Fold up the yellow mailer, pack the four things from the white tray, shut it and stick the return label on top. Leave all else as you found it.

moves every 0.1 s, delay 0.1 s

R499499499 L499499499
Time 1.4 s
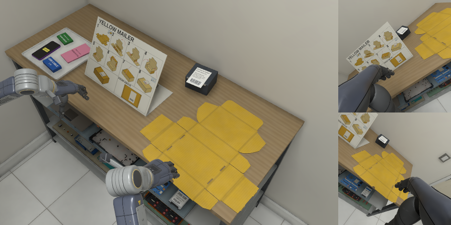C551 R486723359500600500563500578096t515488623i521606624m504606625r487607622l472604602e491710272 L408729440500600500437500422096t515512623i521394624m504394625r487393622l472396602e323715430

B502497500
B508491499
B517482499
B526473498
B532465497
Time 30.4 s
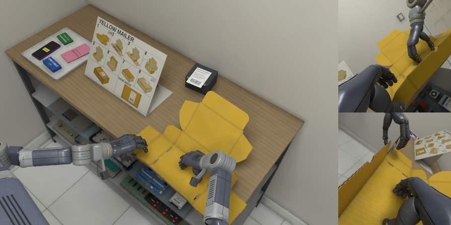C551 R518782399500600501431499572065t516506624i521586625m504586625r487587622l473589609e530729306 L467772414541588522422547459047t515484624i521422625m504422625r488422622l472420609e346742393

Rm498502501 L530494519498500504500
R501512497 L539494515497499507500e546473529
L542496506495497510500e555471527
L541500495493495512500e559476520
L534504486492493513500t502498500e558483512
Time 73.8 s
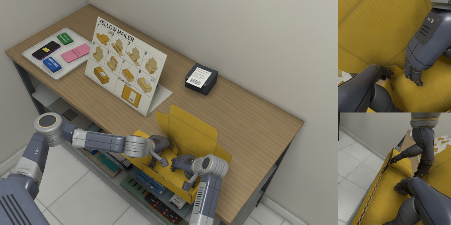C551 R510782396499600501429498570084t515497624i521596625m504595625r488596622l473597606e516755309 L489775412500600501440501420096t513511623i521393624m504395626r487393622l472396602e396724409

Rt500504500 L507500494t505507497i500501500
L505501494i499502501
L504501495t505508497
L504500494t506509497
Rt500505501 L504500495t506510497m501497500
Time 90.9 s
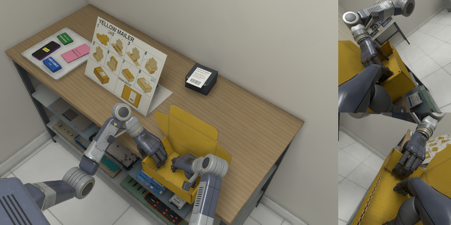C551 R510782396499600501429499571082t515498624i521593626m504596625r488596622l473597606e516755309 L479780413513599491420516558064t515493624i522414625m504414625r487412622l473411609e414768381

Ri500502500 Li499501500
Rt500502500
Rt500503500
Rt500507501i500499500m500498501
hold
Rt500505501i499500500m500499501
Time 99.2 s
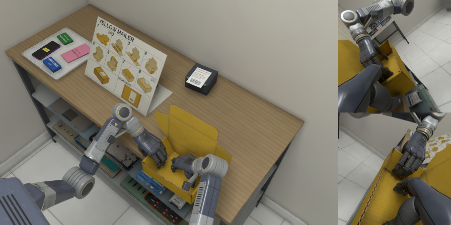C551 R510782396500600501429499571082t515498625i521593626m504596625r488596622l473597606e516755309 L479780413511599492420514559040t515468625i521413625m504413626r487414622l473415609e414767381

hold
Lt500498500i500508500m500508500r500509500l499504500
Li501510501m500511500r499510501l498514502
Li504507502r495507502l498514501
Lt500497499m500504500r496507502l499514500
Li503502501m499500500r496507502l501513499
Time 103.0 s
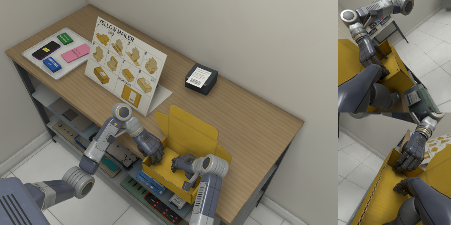C551 R511782396499600501429499571082t515497624i521593626m505595625r488596622l473597606e516755309 L478781413510599492420513559004t515460623i520442625m505440623r487440621l472439609e414768382

L500500500500500500500
hold
Lt504472486m500503498r501504498l500503499
hold
Lt504475488i500515494
Lt501488496i500507498m500501500r500502500l500501500
Lt500501500i499500500m500500501r499500500l500499500
Lt500501500i499498500m500498500r500498500l500498500
Lt500502500i500497500m500497500r500497500l500497500
Lt500503500i500496500m500496500r500496500l500496500
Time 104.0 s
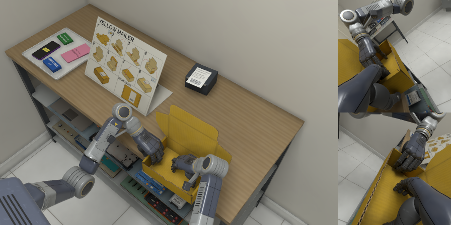C551 R511782396499600501429499571082t515497624i521593626m505595625r488596622l473597606e516755309 L478781413510599492420513559008t515462624i520440626m505439623r487439621l472438609e414767382

Lt500509500i500494500m500494501r500494500l500493500
Lt500509501m500496502r500496500
Lm500499502
hold
hold
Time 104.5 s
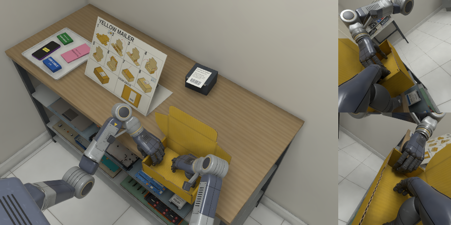C551 R511782396499600501429499571082t515497624i521593626m505595625r488596622l473597606e516755309 L478781413510599492420513559023t515472624i521433625m505433625r487433621l472431609e414767382

L502497499502499502500t500501500
L504493498505499506500m499500500e499494507
L504482497506500507500e497488515
L502469499504500505500m500499500e497481520
L501460499502500503500e496475523
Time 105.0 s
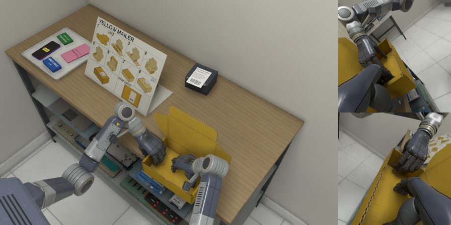C551 R511782396499600501429499571082t515497624i521593626m505595625r488596622l473597606e516755309 L479777412504600498419504559024t515473624i521433625m504434625r487433621l472430609e414765385

L500457500501500502500e494471525
L494470505501500501500e489477522
L487489511e483487516
L488504510e484497508
L494511505e489502503
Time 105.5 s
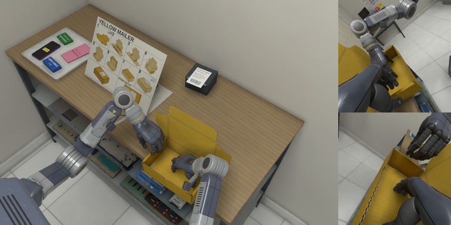C551 R511782396499600501429499571082t515497624i521593626m505596625r488596622l473597606e516755309 L477761414500600501419500559025t515473624i521433625m504433625r487433621l472430609e408754396

L498515502e491503501
L499516502e489502502
L498513502e491502501
L498513502
Li501499501
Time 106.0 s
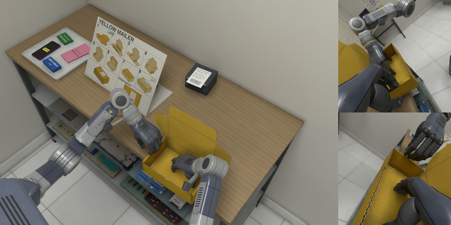C551 R511782395499600501429499571083t514498624i521594626m504596625r488596622l473597606e516755309 L475764416502600500419502559024t515473624i521434625m504433625r487433621l472430609e403754397

hold
hold
R500509499 L498509502i500498502m499500501
R500502499e499494499 L498502502e499494499
R500492499e499486499 L498492501i500498501e499485499
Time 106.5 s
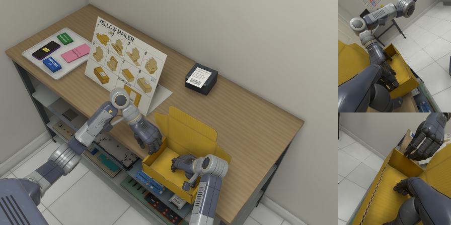C551 R511782395499600501429499571083t515498624i521595626m504596625r488596622l473597606e516755309 L475764416502600499419502559024t515473624i521434625m504433626r487433621l472430609e403754397

R499481498t500499500e499480500 L499482500e500479500
R498475497t500499500e500478500 L498476498e501477501
R499501497e499498500 L498501497500500500500i500501499m501500499e499499498
Re500511501 Le501512500
hold
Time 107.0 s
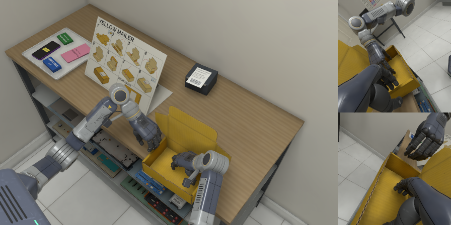C551 R510779395499600499429500571083t515498624i521595626m504595625r488596622l473597606e516748308 L474761416500600499419501559025t515473624i521433625m504433625r487433621l472430609e402747397

Rm500501500
hold
hold
R499496499e499495501 L499495498e501495500
R499488499e499487501 L500488499e501487500
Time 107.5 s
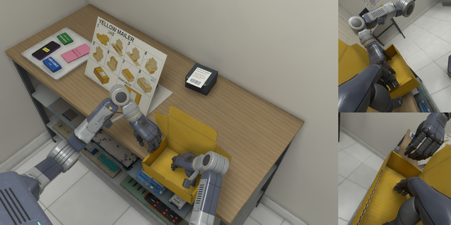C551 R511779395499600499429500571083t515498624i521595626m504596625r488596622l473597606e516751308 L475761416500600499419501558025t515473624i521433625m504433625r487433621l472430609e402749397

R500480499e499480501 L500480499e501480500
R500478499e500478501 L500478498e501478500
R499480499e500479501 L499479498e501479500
R499485499e499483501 L499485499e500484499
hold
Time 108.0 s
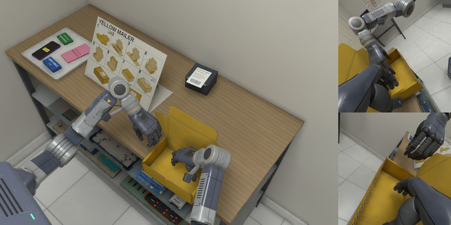C551 R511768395499600499429500571083t515498624i521595626m504596625r488596622l473597606e516742308 L475750416500600500419501559025t515473624i521433625m504433625r487433621l472430609e402740398

hold
hold
hold
hold
R507486492501499500500t500506500i500497499m500495500r500496500l500496502 L483493496501500499500t500505500i500495500m500495500r500494500l500495500e482498505
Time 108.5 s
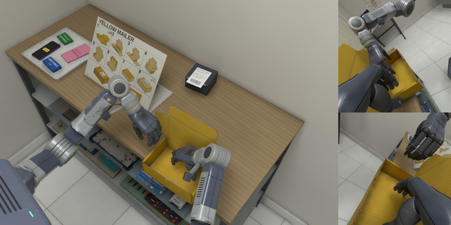C551 R511768395499600499429500571083t515498624i521595626m504596625r488596622l473597606e516740308 L475750416500600499419501558025t515473624i521433625m504433625r487433621l472430609e402738397

R516475484501497501500 L467488495501498498500t500514500i500486500m500486500r500488501l501489500e462498508
R527480474502494502500t500506500i500496500m500495500r500496500l500496502 L465489497500494493500t500521500i500479500m500480500r500480501l500483500e455504503
R534495468503491502500t500506500i500494500m500495500r500496500l500496501 L472494499499490489500t500525500i500477500m500477500r500477500l500481498e460515493
R529511473502492502500t500506500i500494500m500495500r500496500l500496501 L480498501500488487500t500521499i500484500m500480500r500479499l500484496
R519522483501495502500t500505500i500495500m500495500r500496500l500495501 L485500502500487486500t501513499i500490500l500490496
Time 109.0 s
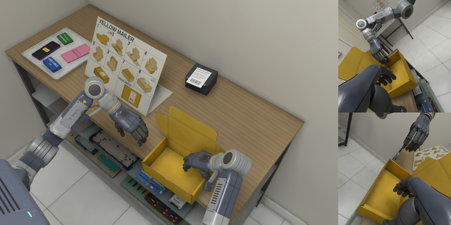C551 R521761386497600502424496564070t515505624i521590625m504590625r488591622l473591609e521738304 L462746416510599501415508551067t514494625i521412625m504412625r487412622l472411609e385741398

R509528492t500505500i500494500m499495500r500496500l499498500 L486500502500487486500i500494500l500494497
R502528498t500505500i500494500m499495500r500496500l499501499 L486500502500487486500
R498518499500500499500t500504500i500495500m500495500r500496500l499503498 L485500502500487486500
Rt500504500i500495500m500495500r500495500l499503498 L485500502501487486500
Rt500504500i500495500m500495500r500495500l499503498 L486500502501488486500
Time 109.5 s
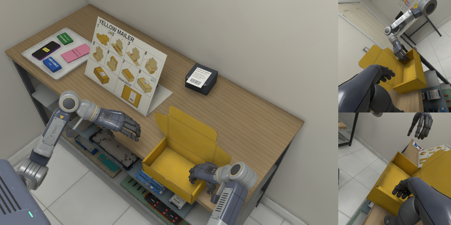C551 R526774382496600503421495561053t515513624i521580625m504581625r488584622l474583611e520742300 L454746418538592508410534527092t515507624i521400625m504400625r487400621l473403606e375756383

Rt500504500i500495500m500495500r500495500l499508498 L487500502500488486500
Rt500504500i500495500m500495500r500495500 L487501501500487486500
Rt500504500i500495500m500495500r500495500 L487501501501487486500
Ri500495500m500495500r500494500 L486501501501487486500
Rt500504500i500495500m500495500r500494500 L486500502501487486500
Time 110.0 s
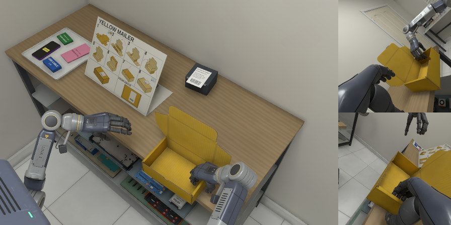C551 R526774382496600503421495561038t515519624i521572625m504573625r488576622l473590609e520742300 L448746420557579521418557507092t515507624i521400625m504400625r487400621l473403606e374768363

Ri500495500m500495500r500494500 L487500502500488486500
Rt500503500i500495500m500495500r500494500 L488501501500488486500
Rt500503500i500495500m500495500r500494500 L488502501501487486500
Rt500503500i500495500m500495500r500494500 L487501501501487487500
Rt500504500i500495500m500495500r500494500 L487501501500488486500
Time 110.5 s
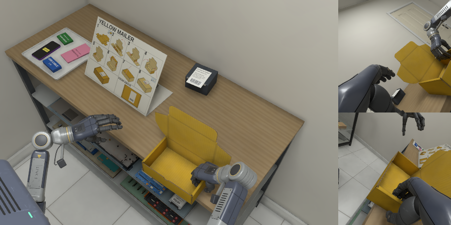C551 R526774382496600503421495561026t515524624i521564625m504565625r488566622l473590609e520742300 L442746421569562537437577490092t515507624i521400625m504400625r487400621l473403606e381775341

Rt500504500i500495500m500495500r500494500 L487501501500487486500
Rt500504500i500495500m500494500r500494499 L488501502501487486500
Rt500504500i500495500m500494500r500494499 L489501501501488486500
Rt500504500i500494500m500494500r500494500 L489501501500489487500
Rt500504500i500494500m500494500 L491501501500490490500
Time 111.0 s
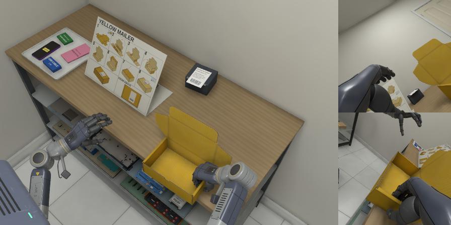C551 R526774382496600503421495561012t515529624i521556626m504556626r488557621l472590609e520742300 L435746423573542554463590479092t515507624i521400625m504400625r487400621l473403606e390774322

Rt500504500i500495500m500495500r500495500 L494500500500494494500
Rt500504499i500497499m500498499r500493500
Rt501514495i499493496m500497497r500498499
Rt502523491i499490494m501495496r500496498l500499500
Rt502525490i499489495m501494497r500495498
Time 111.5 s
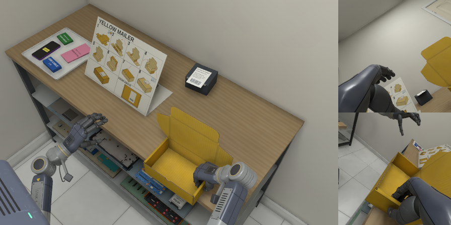C551 R526774382496600503421495561005t516532624i521552625m504553625r488552622l472590609e520742300 L433746424571537559472593476092t515507624i521400625m504400625r487400621l473403606e393772316

Ri499487495r500497498l500499500
Rr501496498l500498501
Ri498486494
Rr501498499 L499499499
R499498499l501501500 L498499498
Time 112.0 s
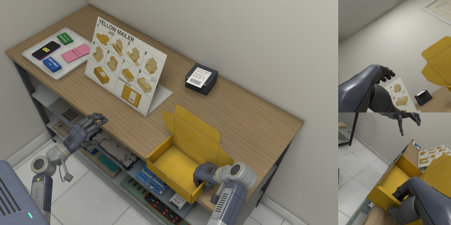C551 R526774382496600503421495561004t516533624i521553625m504552625r488551621l472588610e520742300 L433746424571537559471593476092t515507624i521400625m504400625r487400621l473403606e393772317

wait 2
R499499499
hold
L499499500501500500500
L498497502502499500500
L496493505503497499500
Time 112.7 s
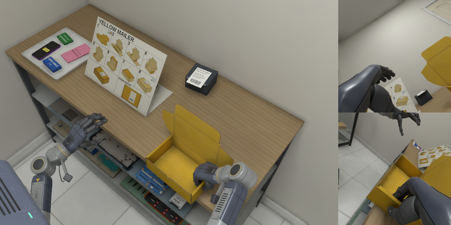C551 R526774382496600503421495561004t516534624i520553625m504552625r488551621l472588610e520742300 L433745423571537560471593477092t515507624i521400625m504400625r487400621l473403606e393772316

L494489508505496497500
Rt500522491 L491485512506494496500
L488482516508492496500
L485479519509490495500
L481477522509488495500
